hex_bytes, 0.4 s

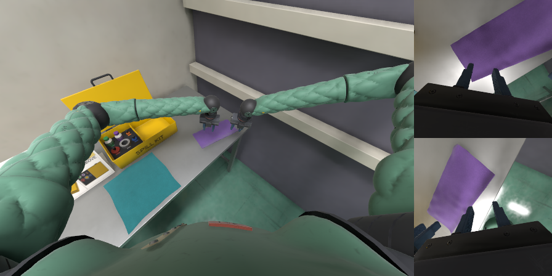R 180 652 576, -13 97 21, 98 16 -15, 42. L 9 651 574, -6 99 9, 99 7 -15, 43. Base. Head -5 52. Camera 753, 0 79 61, 100 0 0

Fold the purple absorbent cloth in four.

74768D80D7987432FA8F3AF080F8387436872FF8F0800800800800800
